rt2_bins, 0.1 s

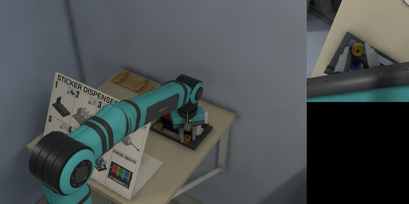R 595 -129 860, 0 0 -100, -53 85 0, 32. Base. Camera -402 -466 1946, 69 32 -65, 38 -92 -5

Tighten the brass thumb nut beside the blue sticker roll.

0 129 128 128 128 128 169 181 128 128 128
